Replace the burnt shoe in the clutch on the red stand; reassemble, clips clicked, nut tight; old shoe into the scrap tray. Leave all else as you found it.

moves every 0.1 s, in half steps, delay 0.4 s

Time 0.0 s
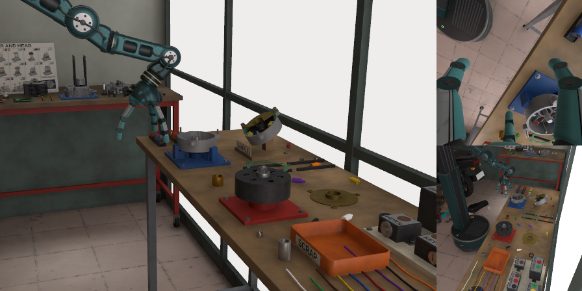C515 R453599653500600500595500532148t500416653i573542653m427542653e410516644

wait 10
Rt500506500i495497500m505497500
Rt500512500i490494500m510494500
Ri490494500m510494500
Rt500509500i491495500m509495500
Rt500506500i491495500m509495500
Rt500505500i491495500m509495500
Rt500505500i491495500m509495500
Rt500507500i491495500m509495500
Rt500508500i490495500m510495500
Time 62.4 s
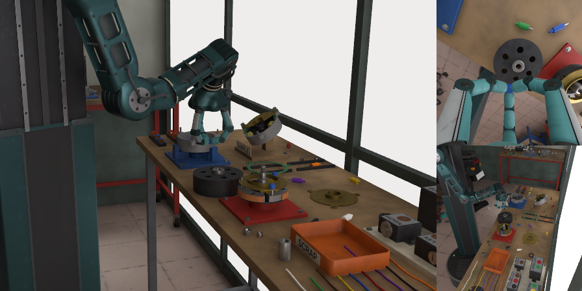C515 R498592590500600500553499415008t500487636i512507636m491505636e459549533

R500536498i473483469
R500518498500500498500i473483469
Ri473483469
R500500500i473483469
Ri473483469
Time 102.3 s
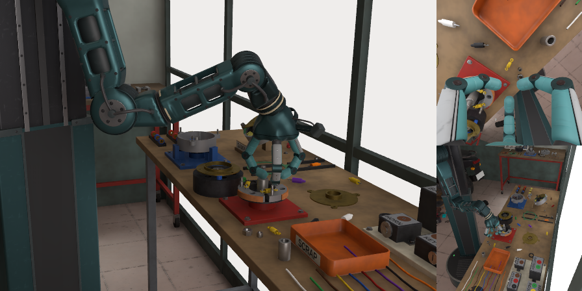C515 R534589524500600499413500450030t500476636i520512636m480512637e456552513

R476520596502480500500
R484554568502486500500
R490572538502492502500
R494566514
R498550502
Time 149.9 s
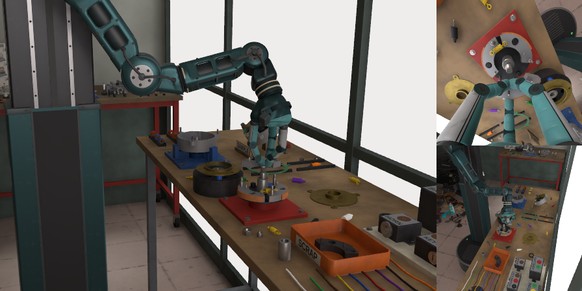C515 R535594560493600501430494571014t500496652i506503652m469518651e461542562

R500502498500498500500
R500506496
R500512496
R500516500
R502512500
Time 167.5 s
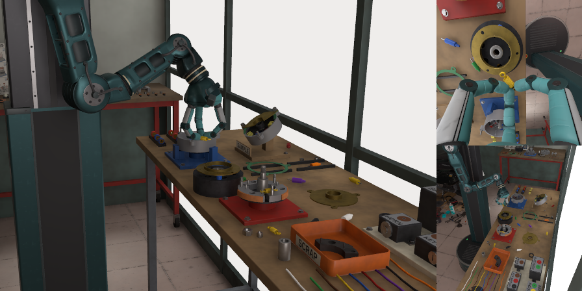C515 R500589592500600500408500539005t500491637i516509636m496502637e433552565

R570500410498570498500
R566506414498566500500
R548534438500548500500
R526560466498526500500
R508564488498510500500
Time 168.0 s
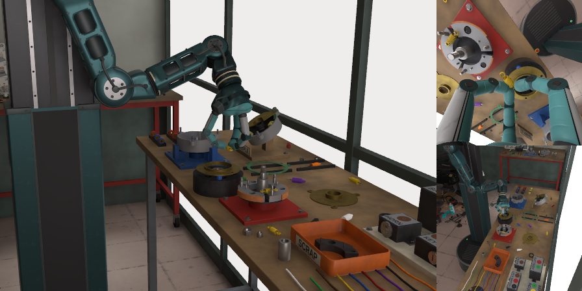C515 R518589568500600500448500586005t500491637i516509636m496502637e450547565

R502548498
R498526502
hold
hold
hold
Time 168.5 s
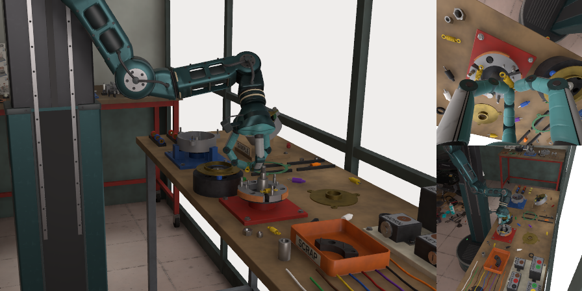C515 R527599557499600500476500597005t500491637i516509636m496502637e458544563

R500502498512502494500
R498502496522504488500
R498504494528504486500
R498502494526504486500
R498504498518504490500
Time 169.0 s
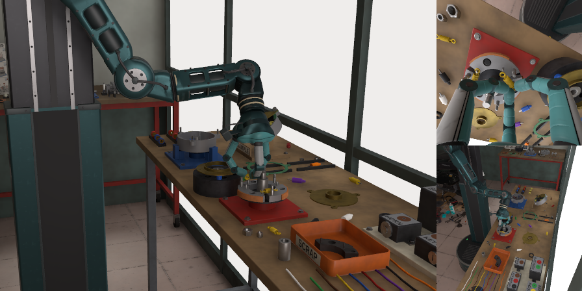C515 R527602557501600502476498597005t500491637i516509636m496502637e457544562

R500506500
R502506502
R504504502
R500500502
R496500500
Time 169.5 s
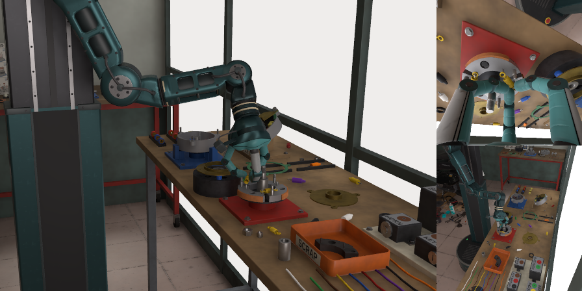C515 R526603557511598519479483596005t500491637i516509636m496502637e450547558

R498502498
R502502498
R500502498
R496502498
R498502498
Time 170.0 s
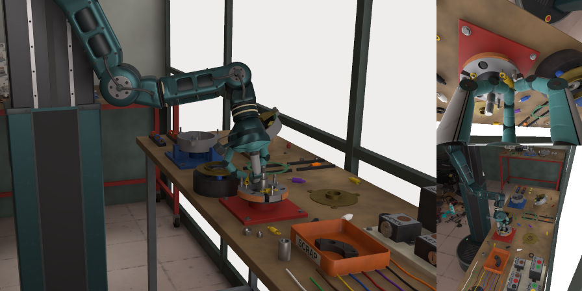C515 R526603557511598519479484596005t500491637i516509636m496502637e450547558

R504502500
R502502502
R498502504
R498502502500496500500
R502502500500492500500
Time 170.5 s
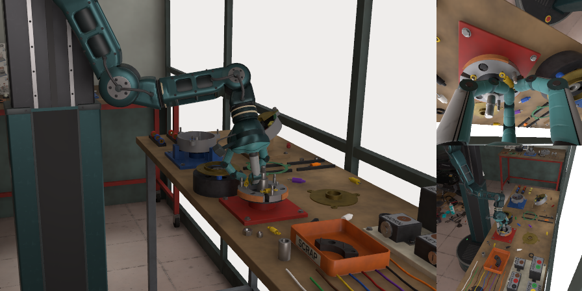C515 R526604557511598519479484596005t500491637i516509636m496502637e451547558

R502502500500488500500
R500502500500488500500
R500502500500500500500
R500502498500514500500m506497496
R500500498500522500500t500504498i496498498m505497497
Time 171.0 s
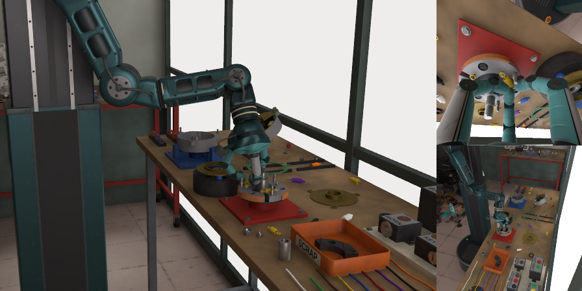C515 R527605557510598519475484595005t500491637i516509636m496502637e450547558

R498500498500520500500t500504497
R500500500496508504500m505497496
R500502502492496510500
R500502502490490512500
R500504502490490510500
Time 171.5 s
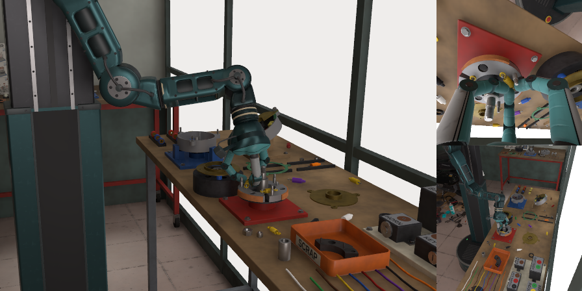C515 R527605557512598519482484597005t500491637i516509637m496502637e451547558

R500502500494494506500
Ri496497497
hold
hold
Rt500502498i497498498m503498497
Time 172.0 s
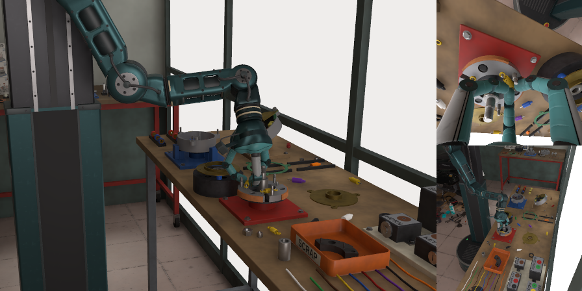C515 R526606557504599512479489597005t500491637i516509637m496502637e455545560

Rt500492500i502501499m492504499
Rt500482500i509505500m481511500
Rt500479501i511506500m477513500
R500500500
hold
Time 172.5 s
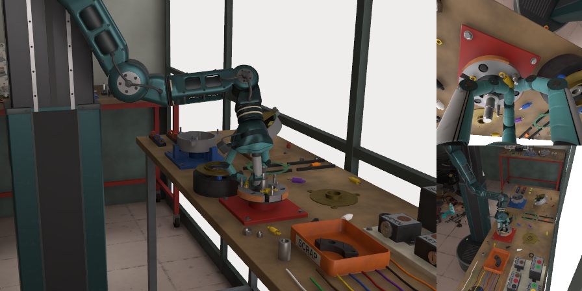C515 R526605557503599512479489597005t500490637i516509637m496502637e455545560

Rt500498499
hold
hold
hold
hold
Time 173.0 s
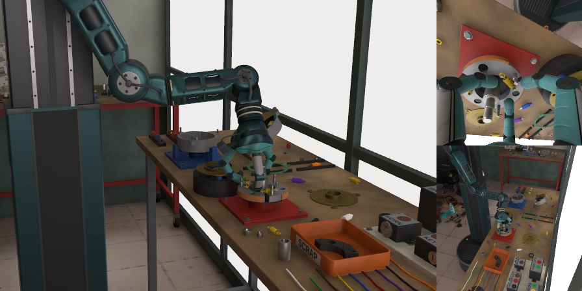C515 R526605557503599512479489597046t500469637i527515636m473516637e455545560

R500498500
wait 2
R500492502492500502500
R500476502480500504500
R500454504476500504500
R500430502
R504414498496506496500
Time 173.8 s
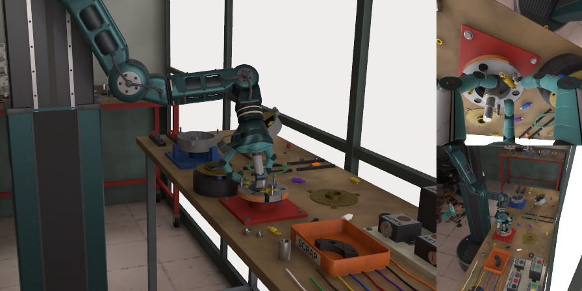C515 R526605557503599510479490597046t500469637i527516636m473516637e455545560

R508406492502516484500
R516424484504534474500
R528456476506554468500
R538482470510566466500
R542492470514570466500
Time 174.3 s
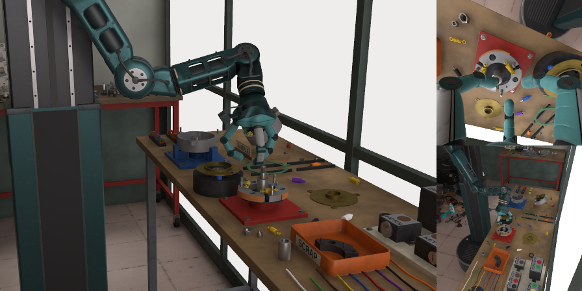C515 R528585556509600500487501599046t500469637i527516636m473516637e458544563

R542492470520570466500
R540490468522568466500
R538492468526566466500
R538492470528564464500
R540492470530564466500
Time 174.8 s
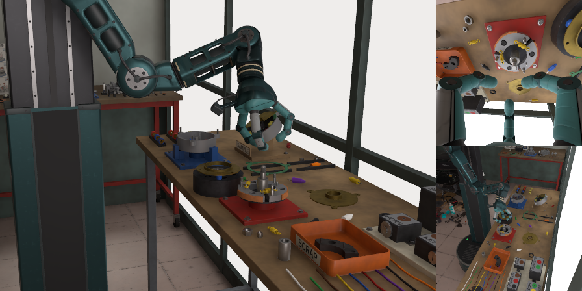C515 R538580548538593498542485589046t500469637i527516636m473516637e460542560

R538492470534562472500
R534492472538560478500
R526494472540558482500
R520496474540558486500
R516498474542556490500
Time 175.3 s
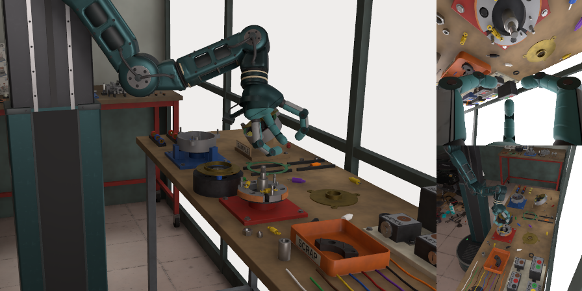C515 R548578541558581493571453552046t500469637i527516636m473516637e463541555

R510498476542556492500
R506498476542556494500
R504498478544556498500
R500500478544558504500
R498502478544560514500
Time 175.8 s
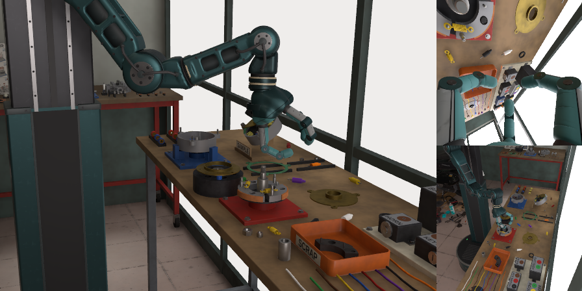C515 R553577535563577490576436492046t500469637i527516636m473516637e466538548

R496502478542560522500
R494502480540560526500
R490504480538562526500
R486504480534566526500
R484504480532568528500
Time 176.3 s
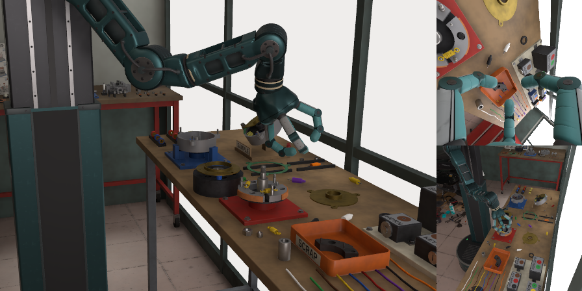C515 R552577528549586489557459429046t500469637i527516636m473516637e471534541

R482504482528570530500
R482506482524570530500
R482506482520570530500
R480506482516572530500
R480506482512572524500
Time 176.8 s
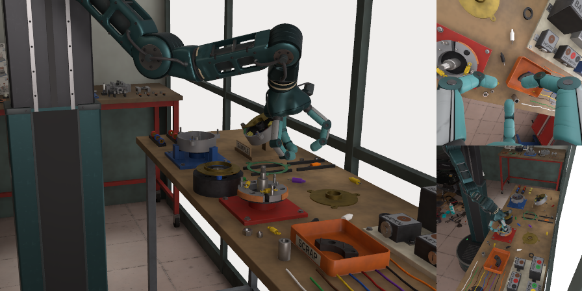C515 R548579524521598495510492401046t500469637i527516636m473516637e475527534

R478508482508572514500
R476512482502572506500
R474514482500572502500
R476520484500572500500
R476528484500572500500
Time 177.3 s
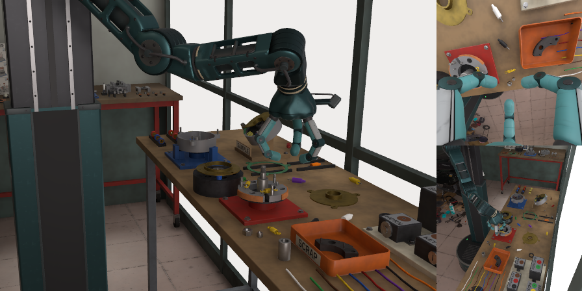C515 R543580520501600501455501411046t500469637i527516636m473516637e474527530

R480550486500564500500
R486580490500546500500
R490604494500528500500
R496614498
R498606500
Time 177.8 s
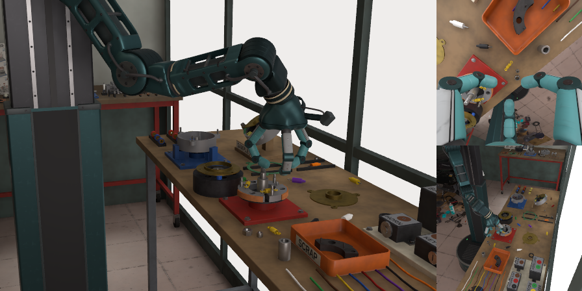C515 R537587516500600501411501454046t500469637i527516636m473516637e462539535

R500586500
R500556500
R500524500
R500506500
hold
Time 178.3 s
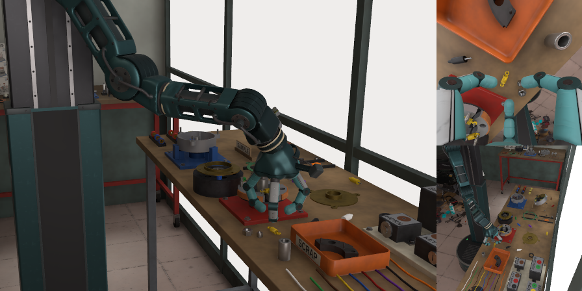C515 R536613515500600501406500466046t500469637i527516636m473516637e461539535

hold
R500506500498496500500
R500514500496494500500
R500518500
R500514500
R500508500500498500500
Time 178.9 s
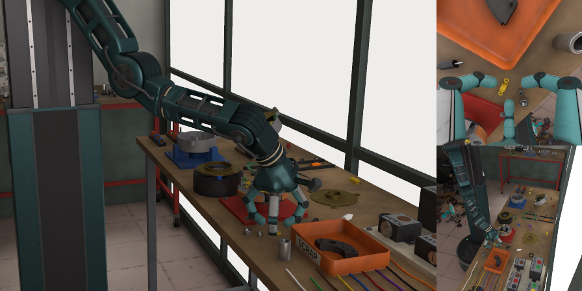C515 R536617515500600501407500465046t500469637i527516636m473516637e462538535

R500502500
hold
hold
Ri497498502
hold
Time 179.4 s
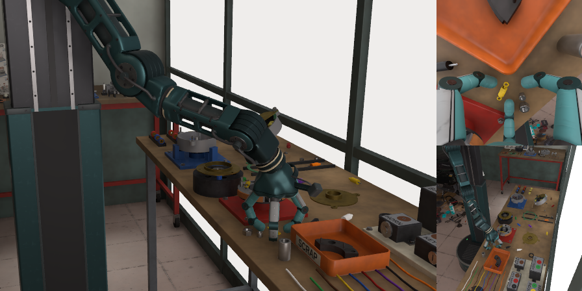C515 R536619515500600499407500462046t500469637i527516636m473516637e463537534

Ri496498500
Ri495497498
Ri495497498
hold
Ri496498499
Ri496498499
